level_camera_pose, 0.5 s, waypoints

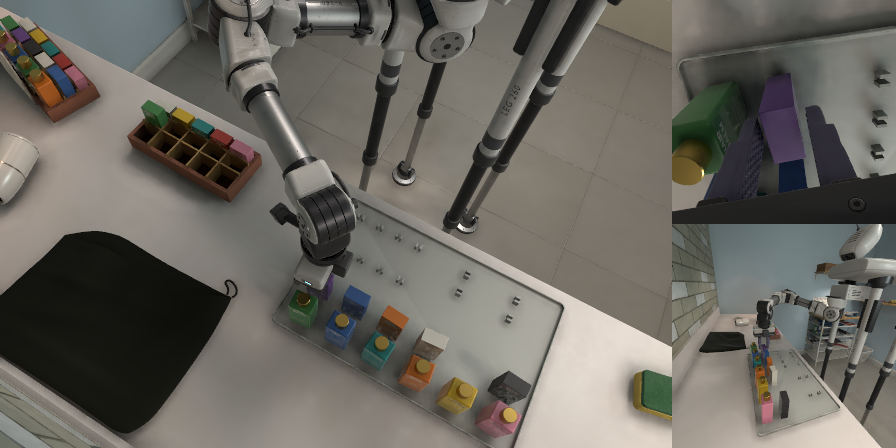R 19 825 328, -1 100 1, 41 0 91, 33. Base. Camera 901, 5 89 46, 100 -5 0
R505706332499600501541500591033 B500500500

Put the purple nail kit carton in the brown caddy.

R505706332499600501541500591000 B499499500
